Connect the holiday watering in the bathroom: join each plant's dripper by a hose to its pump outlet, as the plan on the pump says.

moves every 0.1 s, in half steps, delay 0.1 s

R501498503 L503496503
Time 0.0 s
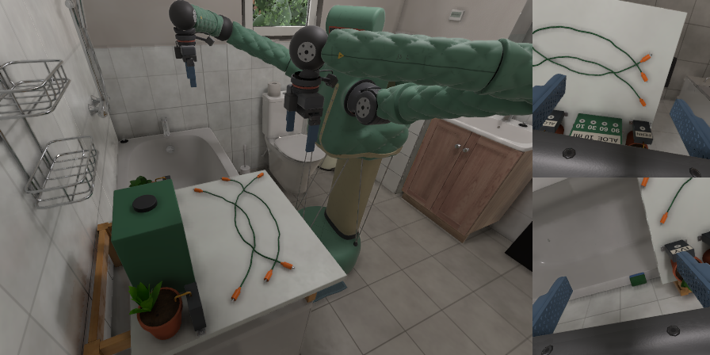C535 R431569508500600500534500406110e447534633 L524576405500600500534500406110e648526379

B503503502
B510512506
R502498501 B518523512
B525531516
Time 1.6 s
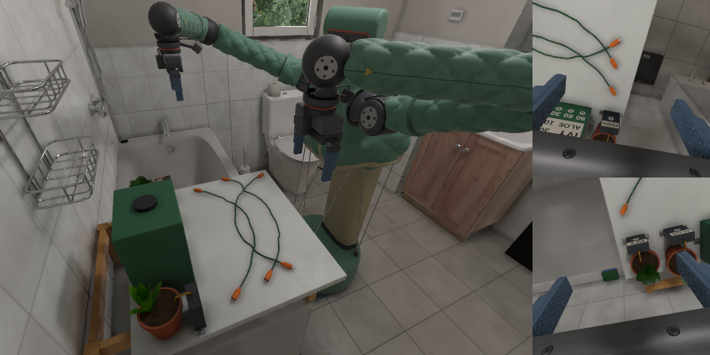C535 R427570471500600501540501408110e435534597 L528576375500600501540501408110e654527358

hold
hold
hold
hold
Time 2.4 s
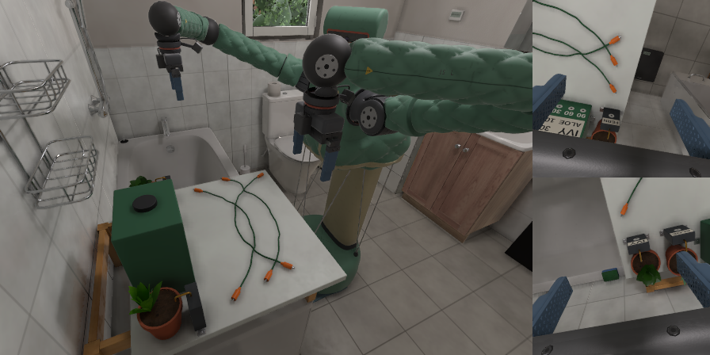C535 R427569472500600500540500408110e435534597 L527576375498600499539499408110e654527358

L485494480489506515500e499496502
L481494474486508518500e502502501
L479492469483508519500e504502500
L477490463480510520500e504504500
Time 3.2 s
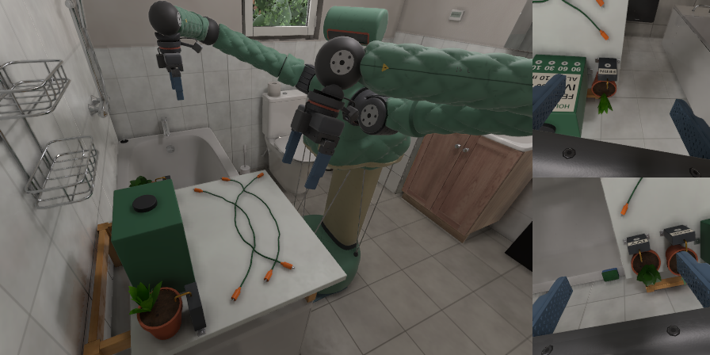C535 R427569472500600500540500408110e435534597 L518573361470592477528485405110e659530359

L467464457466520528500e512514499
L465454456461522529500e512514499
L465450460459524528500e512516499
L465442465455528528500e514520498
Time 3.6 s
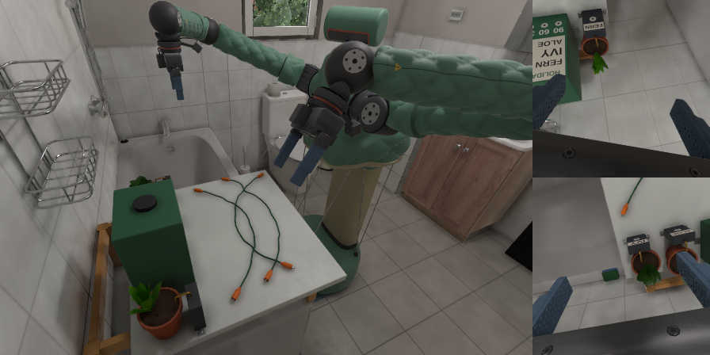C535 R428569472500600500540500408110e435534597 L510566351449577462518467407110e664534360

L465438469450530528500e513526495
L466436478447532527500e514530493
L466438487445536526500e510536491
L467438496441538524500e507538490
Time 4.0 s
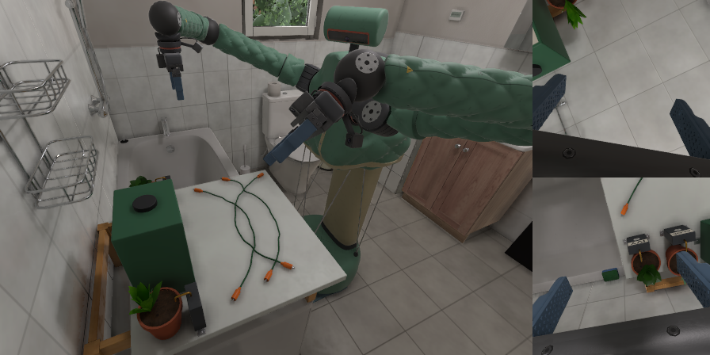C535 R428569472500600500540500408110e435534597 L503554345427550454508439421110e668539360

L468442508437538523500e504544486
L472446523435538519500e501550483
L475450537433540518500e497554481
L478454549431540518500e495554481
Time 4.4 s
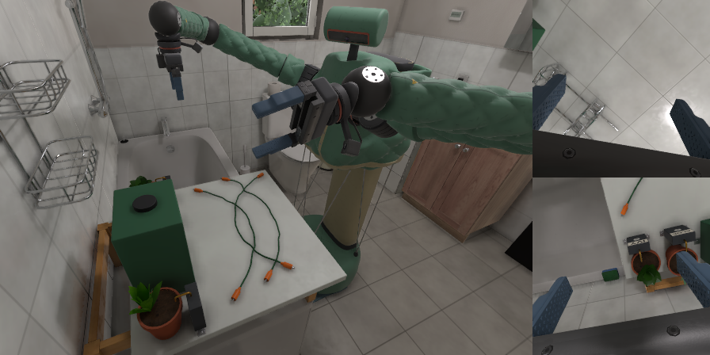C535 R427569472500600500540500408110e435534597 L496543347410518461501411454110e671546359

L483464563427540516500
L487474575423540516500
L491484584422540514500
L495498590423540512500
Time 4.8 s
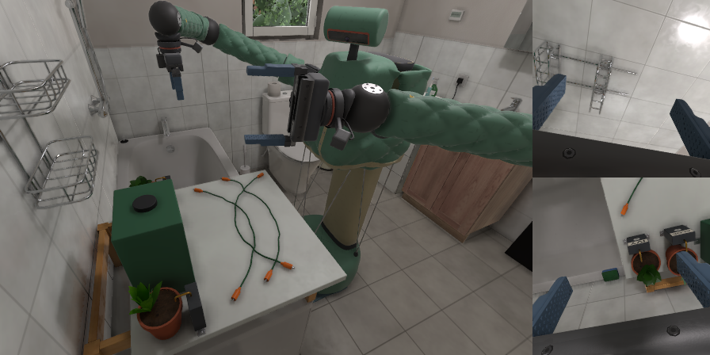C535 R427569472500600500540500408110e435534597 L492537360401493486506400504110e672555357

L501510597421540511500
L506526601421540511500
L508538600421540511500
L512552597422540509500e474548480
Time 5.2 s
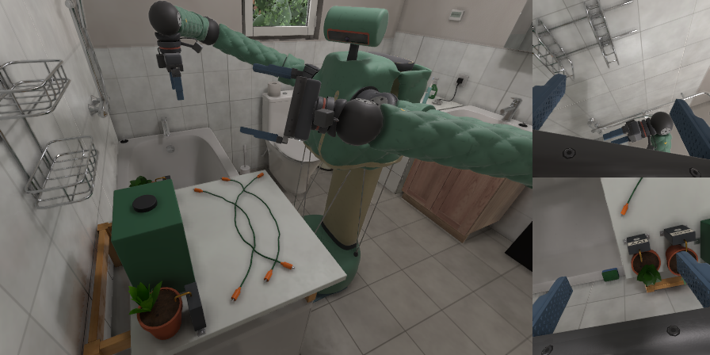C535 R427569472500600500540500408110e435534597 L492540379403488520521418553110e671563354

L515564594420538508500e473540482
L519576590420538508500e471538483
L522582580422538507500e471536483
L523586567426538504500e467538481
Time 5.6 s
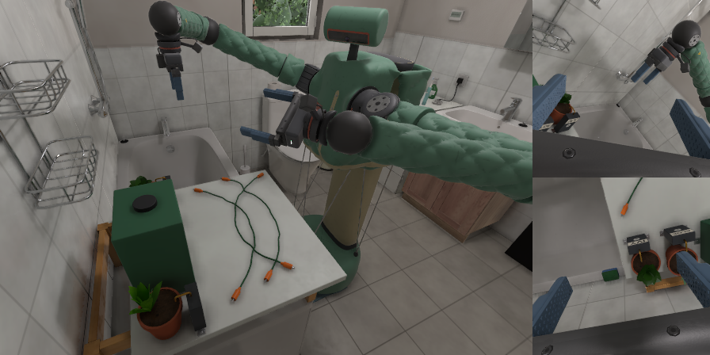C535 R427569472500600500540500408110e435534597 L495554397413501549544459580110e667570352

L524592554427536503500e464536482
L522596545428536501500
L522592534432534501500
L523592523435532500500
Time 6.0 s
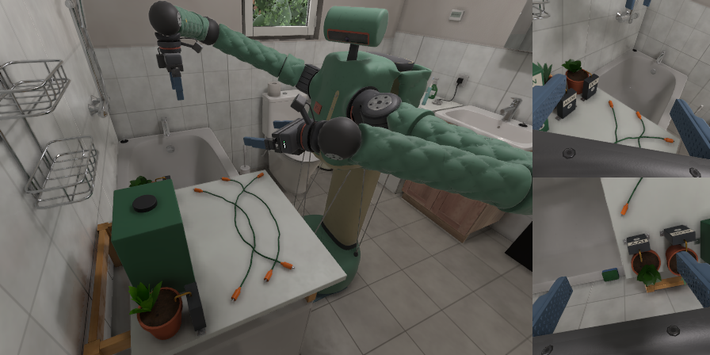C535 R427569472500600500540500408110e435534597 L500576408428532562567506574110e662576349

L523586512437532498500
L521578503442530498500
L518574495444528497500
L517568490447526496500
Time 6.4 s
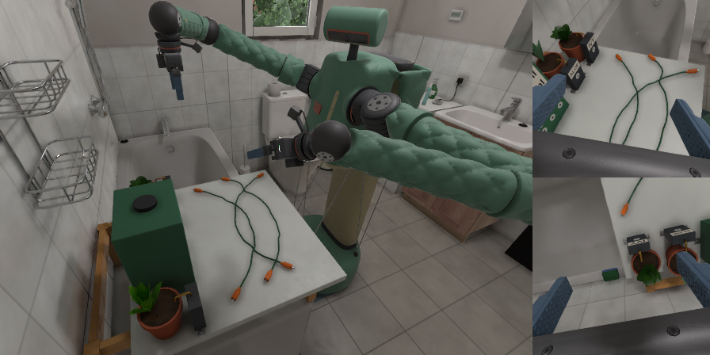C535 R427569472500600500540500408110e435534598 L503592409440555558579530553110e658579347

L515560485451522496500
L514552482456520496500e470516489
Re498502490 L513544481459518495500e472512490
L511536481463516495500e472512490
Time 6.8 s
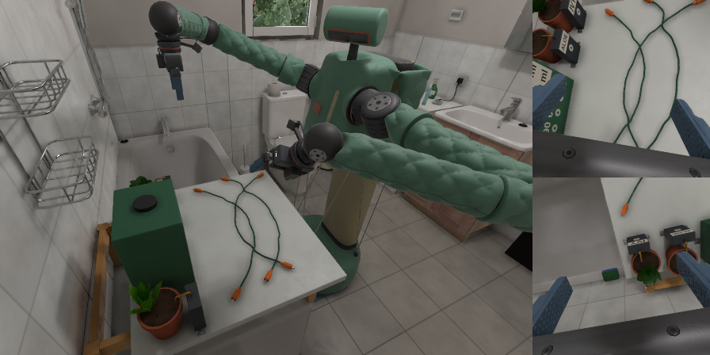C535 R427569472500600500540500408110e435534597 L506604405450574546587541528110e654582346

L512534477463516495500e472514490
L509526480469514495500e475510491
Re499504488 L507520484476512496500e477506492
L506514487480508496500
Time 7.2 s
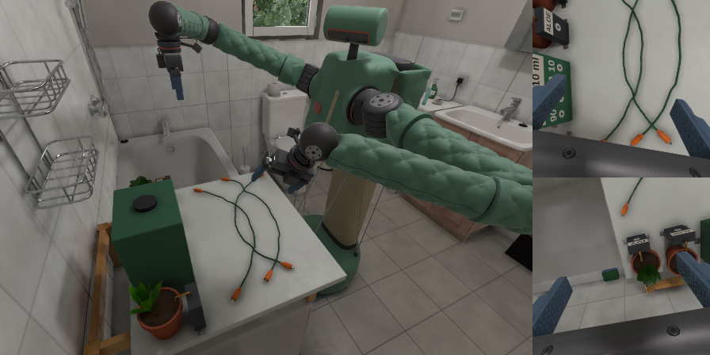C535 R427569472500600500540500408110e435533598 L508611401456584533590543510110e651582345

L506510487484506497500
L504506491487506499500
hold
L502498501496500498500
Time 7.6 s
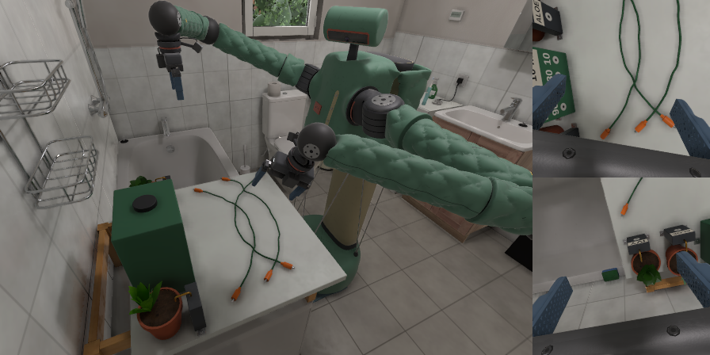C535 R427569472500600500540500408110e435533598 L509613398459587526591542501110e650583344

hold
hold
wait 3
L503494503
hold
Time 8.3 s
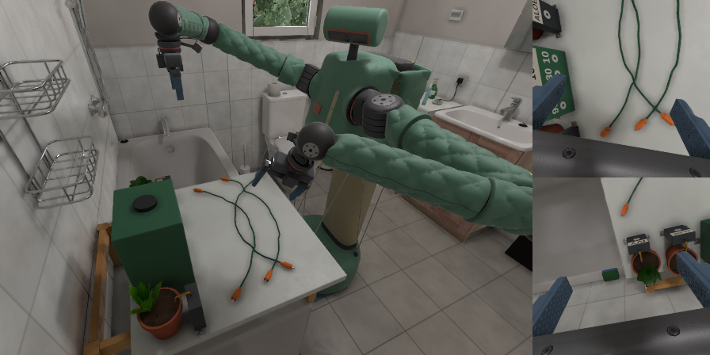C535 R427569472500600500540500408110e435533598 L509613398460588526591542501110e649583344

hold
hold
R503504503499502502460 L500500500498502499460
R504514502498504504460 L497506497496502498460
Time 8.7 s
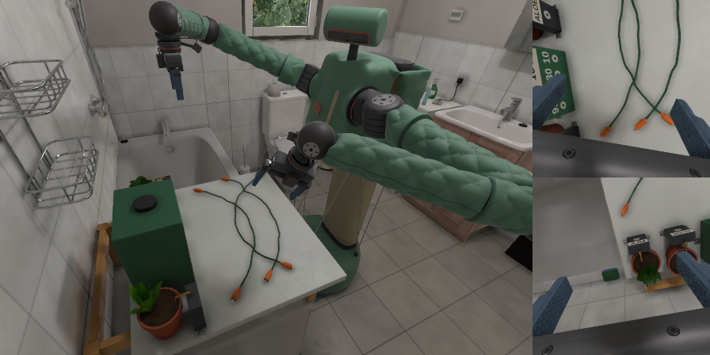C535 R428570472500600500540500408110e435533598 L509613398460588525591541501110e649583344

R506540501497510507460 L492518483489502495460
R507566499495516511460 L484532471483504490460
R510596498495522515460 L476546456475506487460
R512614497494526519464 L469554447469506486476
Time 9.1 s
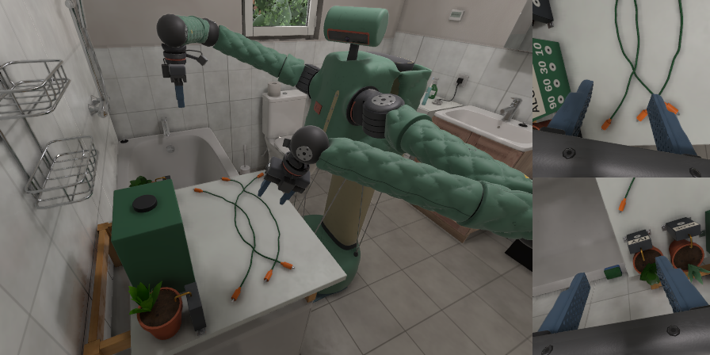C535 R429580472494600498532500405062e434536599 L506618393465592519593537495047e645584343

R514622498493528521500e488534488 L469556442464508486500
R516624498495530522500e488530482 L469558441464510486500
R516622498497530523500 L471558441464510486500
R517620497497528523500 L469556441464512488500
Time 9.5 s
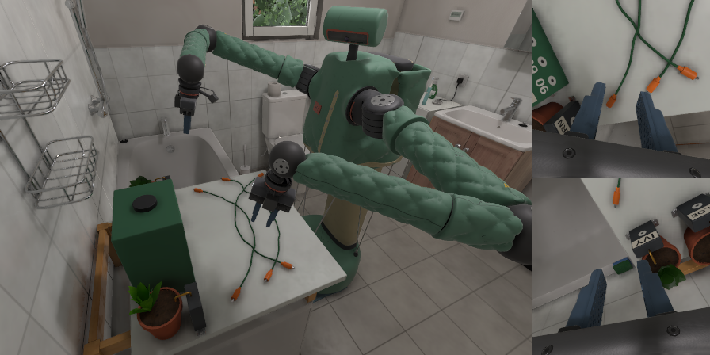C535 R431605471479598498512500401034e432542598 L500631381474597499595525482034e634589340

R516624498498528523500 L467556442460514491500e437522494
R515620500498528523500 L467554442459514493500
R517620501501528522500 L467552442461514494500
R514618502501528522500e489550421 L468554444463516495500
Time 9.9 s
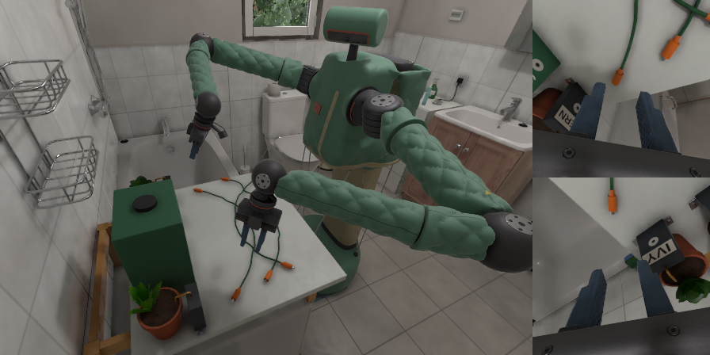C535 R434631470463593503492500400034e430549590 L493643368480595475594512468034e624593339

R514614502503526519500e491550422 L470554449465516495500
R513598501502520516500 L477552459470512498500
R510578502502514510500 L485546476480508500500
R505550502 L492534488490504502500
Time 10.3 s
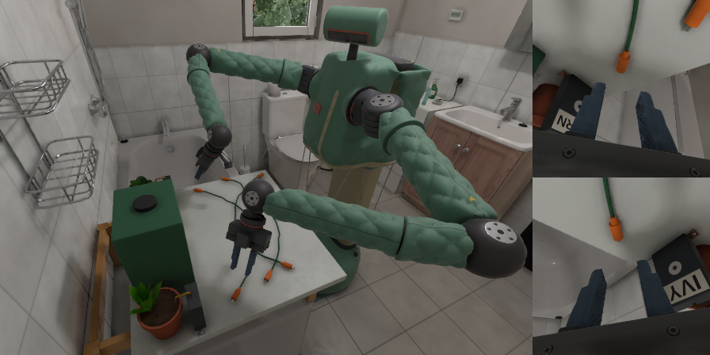C535 R436654470453587512475500403034e428558577 L487655358479588457591501458034e617598339

R503526503501502503500 L498522499
R500512504 L501510503
R501502503
L499498502
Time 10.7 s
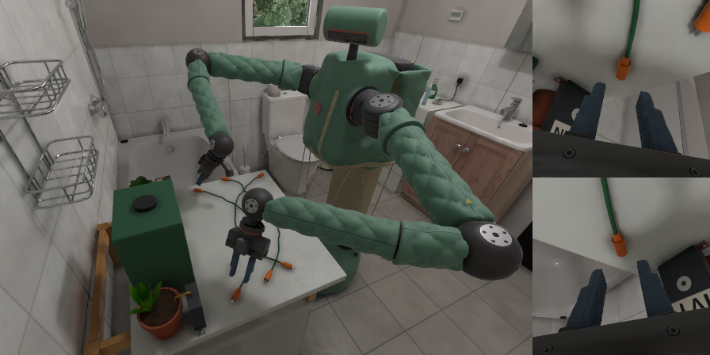C535 R437660470452586514473500404034e427563573 L486660357478587455590501457034e617600339

hold
R499498502
hold
hold
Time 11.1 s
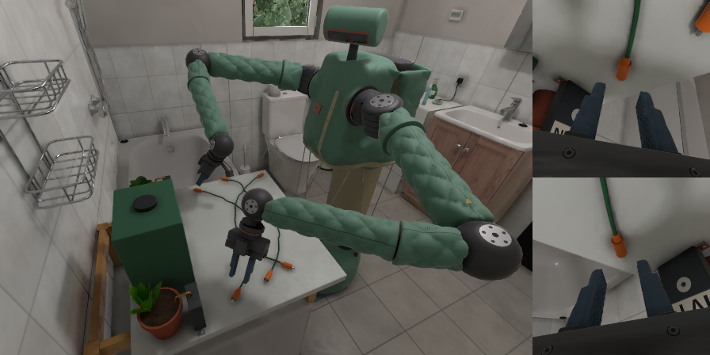C535 R437660470452586514473500404034e427563573 L486660357478587455590501457034e617600339

R501494503
R503494503
hold
hold
hold
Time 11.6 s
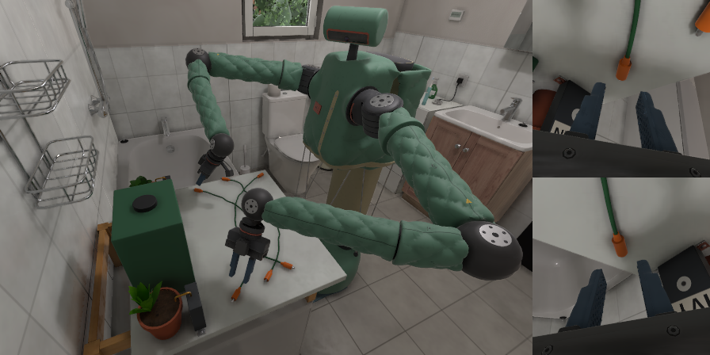C535 R437659470452586513473500404034e427563573 L486660357478587455590501457034e617600339

R494502504 L499500497498500499500
R489508506 L497508492
R482526507 L493526486500498500500
R479542508 L491540481500496500500
R484552506 L493550486
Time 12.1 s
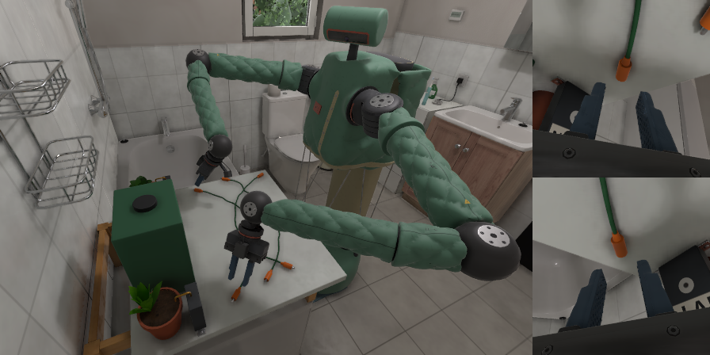C535 R434663470452586514473500404034e427566574 L485664355478587455591500457034e615601340

R494550504 L498548495
R501534503 L502532501
R501516503 L504516502
R501504503
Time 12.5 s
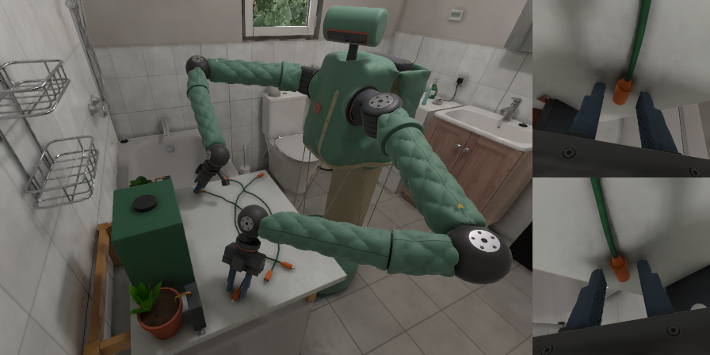C535 R432672471452586514473500404034e426571573 L484672353479587454591500458034e615604340

R501500503498502499500 L501498503
hold
hold
R502496501500500500466 L501496503500500500466
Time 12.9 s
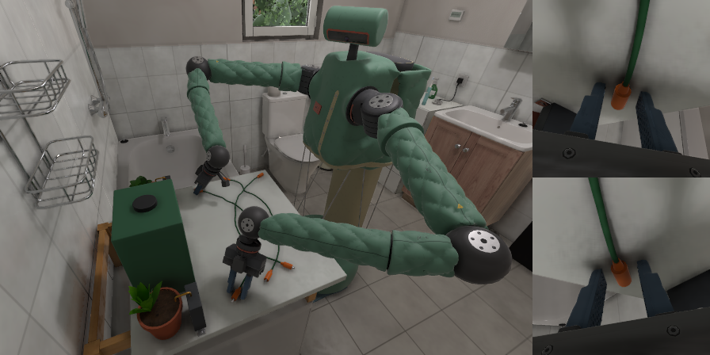C535 R432673471452587514473500404034e426571573 L484673353479586454591500458034e614604340

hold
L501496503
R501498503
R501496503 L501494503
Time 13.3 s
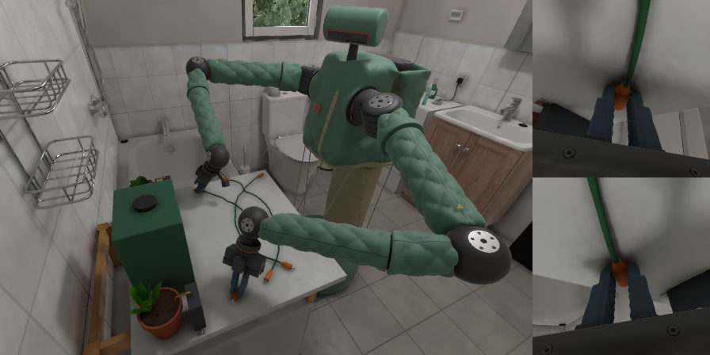C535 R432673471452587514473500404014e426571573 L484673353479587454591500458014e615604340

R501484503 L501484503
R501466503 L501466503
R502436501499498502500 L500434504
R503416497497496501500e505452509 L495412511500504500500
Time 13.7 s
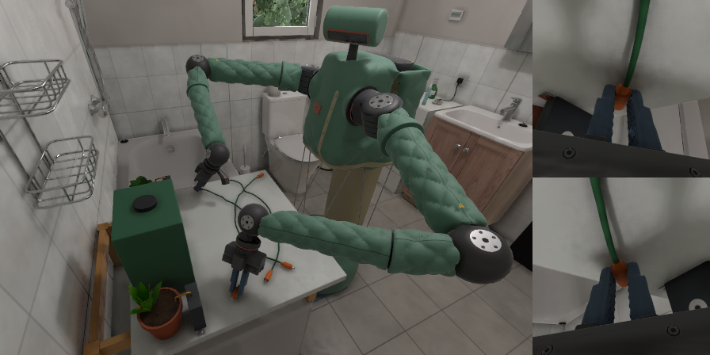C535 R432669471452587513473500404014e426570574 L484669353479587455591500458015e615603340

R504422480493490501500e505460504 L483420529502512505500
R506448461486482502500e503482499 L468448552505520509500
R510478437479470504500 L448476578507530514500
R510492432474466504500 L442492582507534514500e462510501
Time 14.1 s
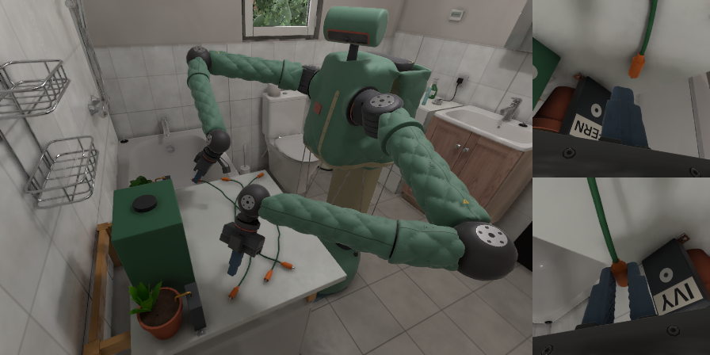C535 R434655463450586499485490402014e427562576 L478655363468586461584507447000e613601339

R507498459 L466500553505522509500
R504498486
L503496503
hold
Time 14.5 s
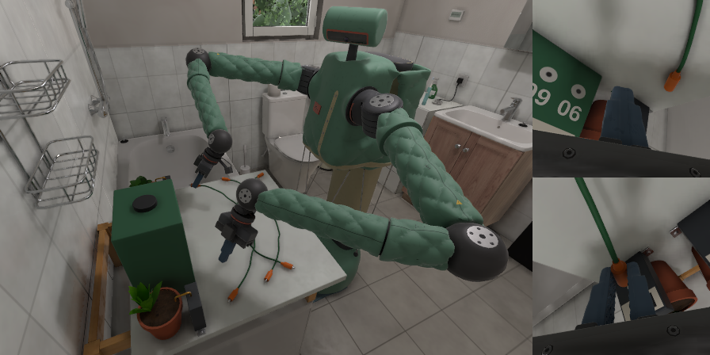C535 R434656457449585489494484402014e427563576 L473656369462586466578511439000e611601339

hold
L501496503500500500534
L505496498498498499500
L510494491499496497500
